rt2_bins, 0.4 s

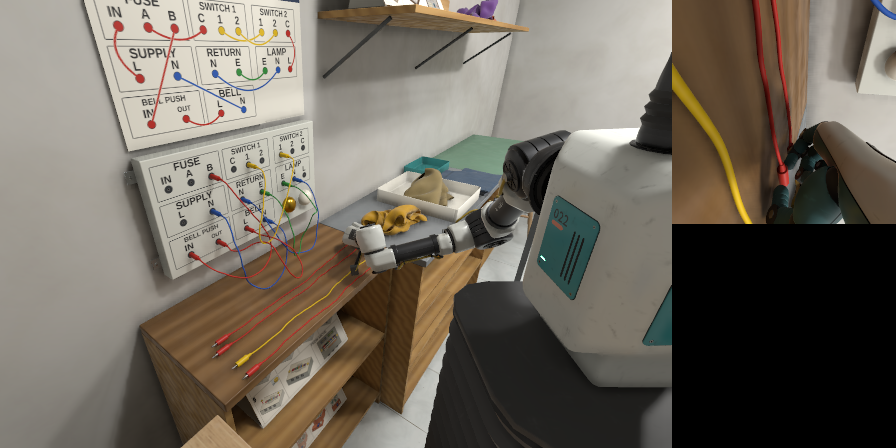R 283 -623 804, -42 -64 -64, 82 -58 4, 9, tips 18 30 106, 18 64 108, 6 43 75, -10 40 66, -21 39 60. Base. Camera 365 359 1404, 1 -88 -47, -100 -1 0

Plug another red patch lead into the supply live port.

0 130 129 127 128 128 128 234 128 130 128 128 126 128 128 128 128 128 128 128 128 128 128 128 128 128
